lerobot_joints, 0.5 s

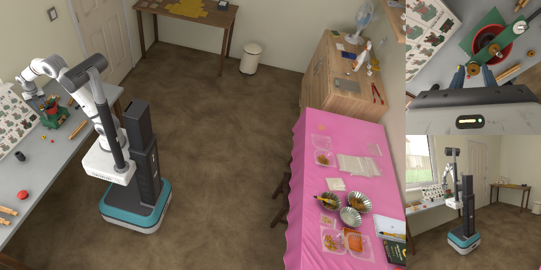R joints 8 31 97 0 52 -150, 607 -78 199, 0 0 -100, -61 -79 0, 37. Torso joints 486. Base. Camera -667 831 1441, 12 -63 -77, -96 -27 7
{"j1.pos": 8.1, "j2.pos": 30.9, "j3.pos": 97.1, "j4.pos": -0.1, "j5.pos": 52.1, "j6.pos": -150.1, "grip.pos": 34, "t1.pos": 486.1, "forward.pos": 0.0, "left.pos": 0.0, "turn_left.pos": 0.0}

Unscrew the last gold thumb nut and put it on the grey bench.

{"j1.pos": 7.9, "j2.pos": 31.2, "j3.pos": 96.8, "j4.pos": -0.5, "j5.pos": 52.3, "j6.pos": -90.1, "grip.pos": 34, "t1.pos": 486.0, "forward.pos": 0.1, "left.pos": 0.0, "turn_left.pos": 0.0}
